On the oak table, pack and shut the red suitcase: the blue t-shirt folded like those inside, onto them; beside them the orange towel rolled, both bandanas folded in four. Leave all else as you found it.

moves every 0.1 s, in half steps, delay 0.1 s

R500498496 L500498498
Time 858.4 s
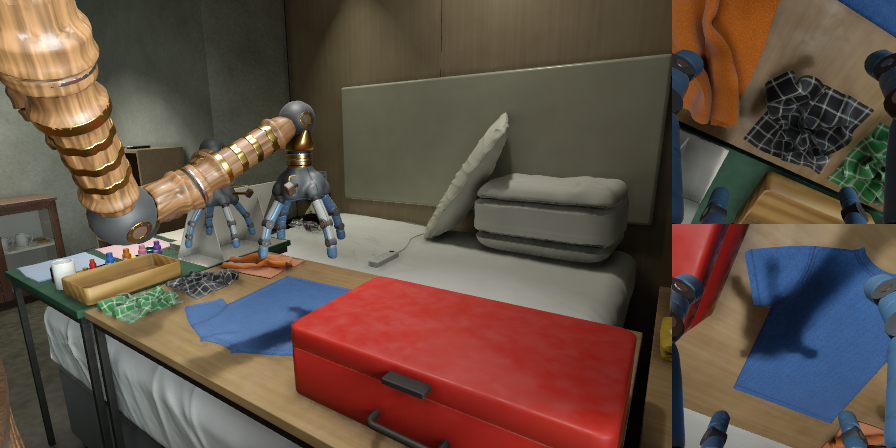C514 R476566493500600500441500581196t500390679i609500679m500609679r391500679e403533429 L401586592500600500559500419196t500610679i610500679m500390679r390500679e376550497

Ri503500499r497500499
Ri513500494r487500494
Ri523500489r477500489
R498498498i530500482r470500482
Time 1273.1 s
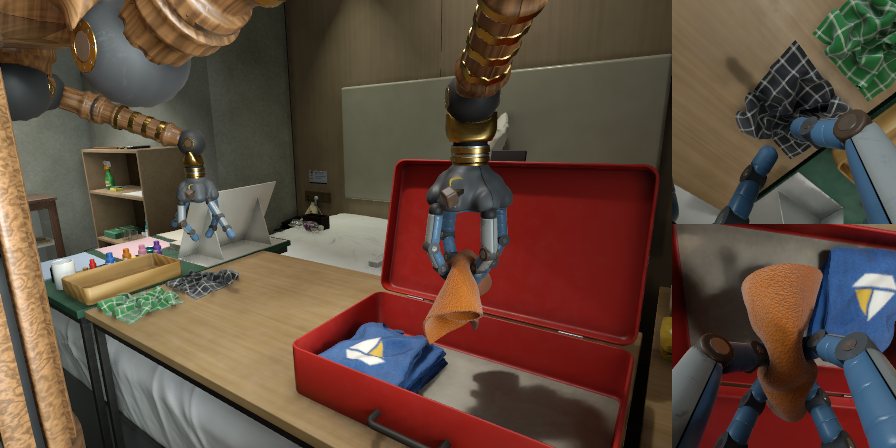C514 R552562416500600500480500598027t500478678i527499679m503524678r475500678e527444326 L391579575499600500438500422026t500523679i646500657m500477679r354500657e296468562

R548518458500508498500m497498499e495516484
R544524458500506498500m497497499e499522488
R542530460500506498500m497498500e501526488
R540536466500506498500i495500498r503500499e504530492
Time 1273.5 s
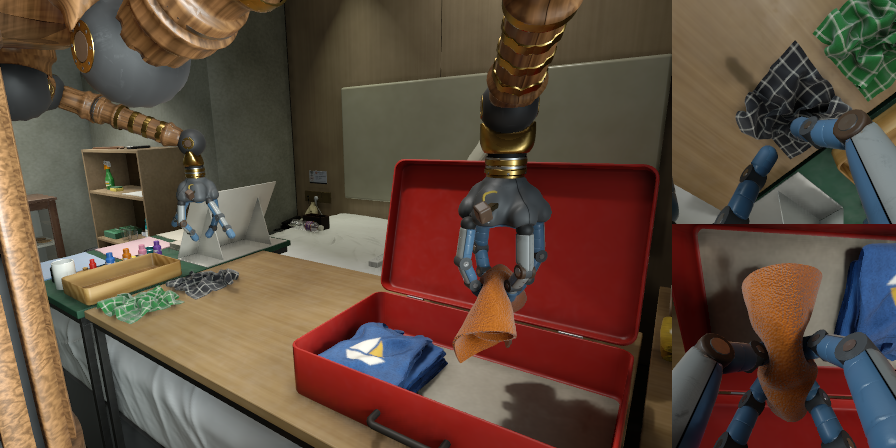C514 R562567407500600500485500599028t500477679i528500680m503524678r474500679e526448322 L391579575499600500438500422026t500523679i646500657m500477679r354500657e296468562

R533544469500506500500t500501499m497498499r502500499e508534498
R523552479500506500500e512536505
R511558488500506498500m497499499
R502556496i496500498
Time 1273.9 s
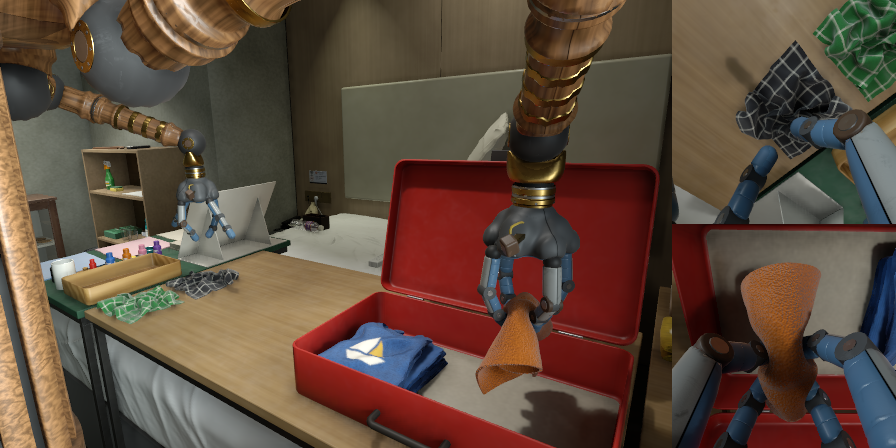C514 R568579402500600500489500599029t500477678i528500680m503525679r474500679e527456321 L391579575499600500438500422026t500523679i646500657m500477679r354500657e296468562

R498548498t500501500i495500498
R498534500m497497499r503500499
R496522500i494500498r504500499
Rr503500499
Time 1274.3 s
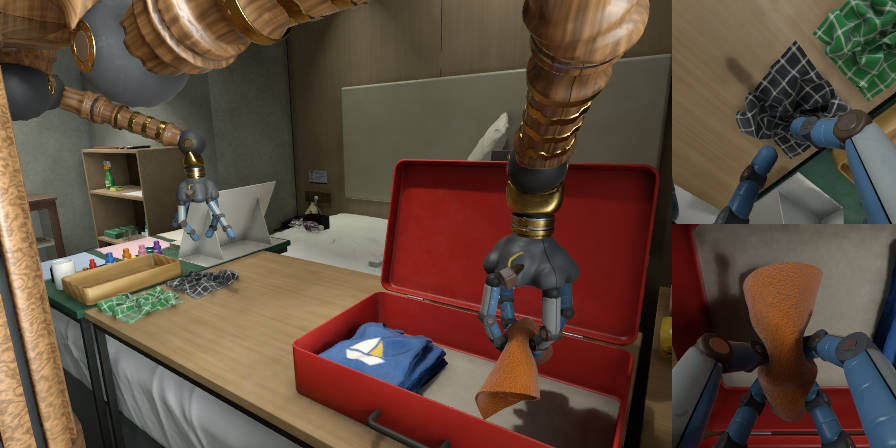C514 R568588402500600500490500599029t500477679i528500680m502525679r474500679e529463322 L391579575499600500438500422026t500523679i646500657m500477679r354500657e296468562

R498500498i495500498m498498499
hold
Rm498499500r502500499
Ri496500498
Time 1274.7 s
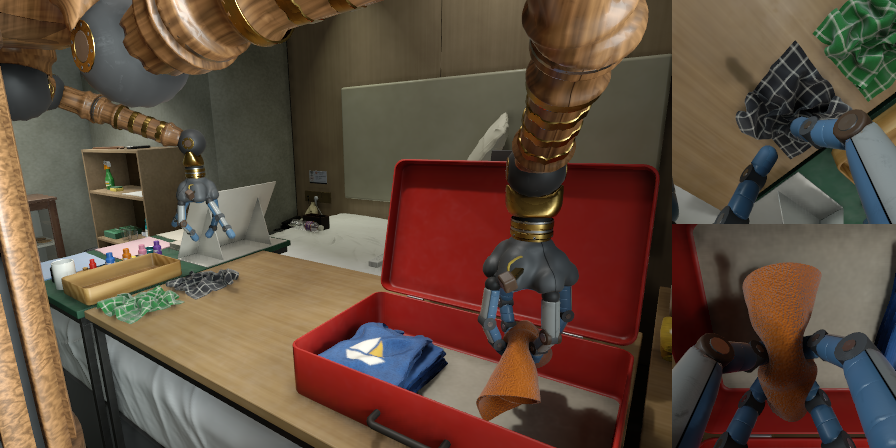C514 R568588402500600500490500599029t500477679i528500680m502525679r474500679e529463322 L391579575499600500438500422026t500523679i646500657m500477679r354500657e296468562

hold
R498496502
R496496502
R496498500
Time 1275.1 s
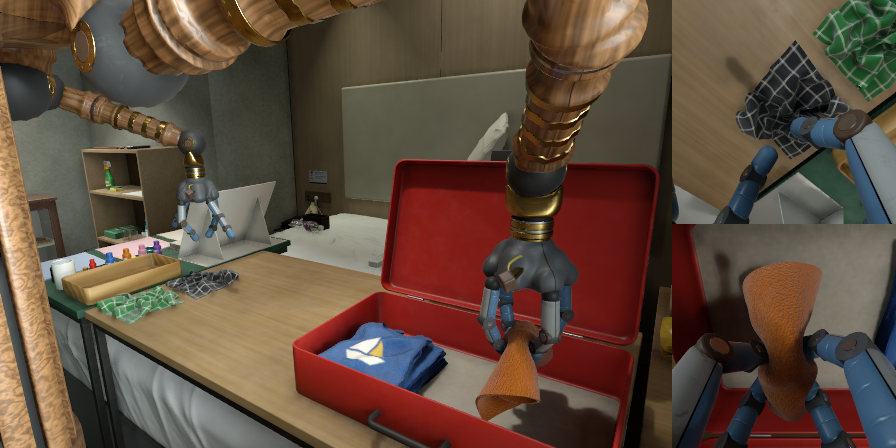C514 R568588402500600500490500599029t500477679i528500680m502526679r473500679e529463322 L391579575499600500438500422026t500523679i646500657m500477679r354500657e296468562

hold
hold
hold
hold
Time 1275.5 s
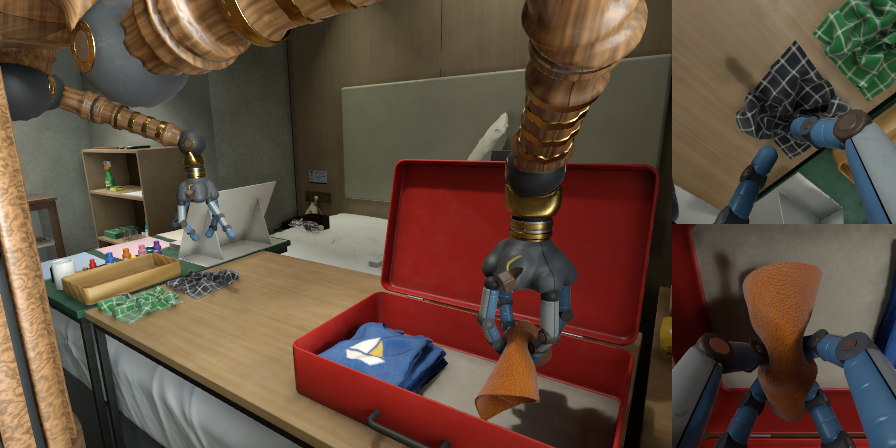C514 R568588402500600500490500599029t500477679i528500680m502526679r473500679e529463322 L391579575499600500438500422026t500523679i646500657m500477679r354500657e296468562

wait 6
R498502500
R498506500
R498514500500500502500e508506510
R496518500
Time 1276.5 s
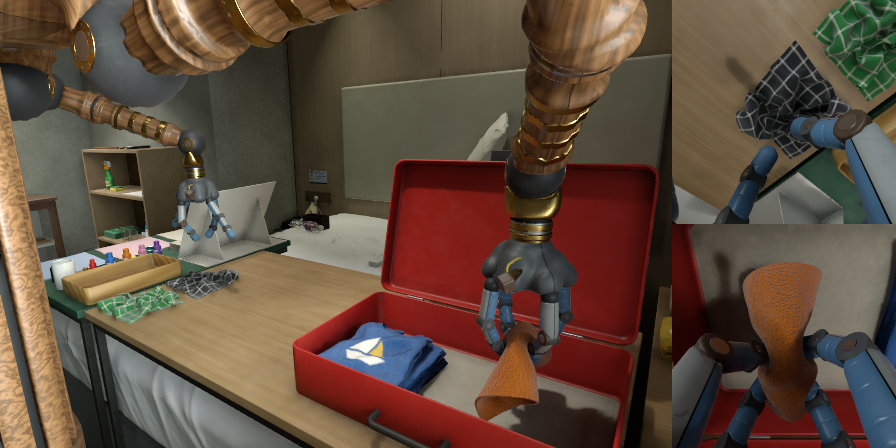C514 R568589402500600500490500599029t500477679i528500680m502526679r473500679e530464322 L391579575499600500438500422026t500523679i646500657m500477679r354500657e296468562

R494522504
R492524506
R490522508
R486520509
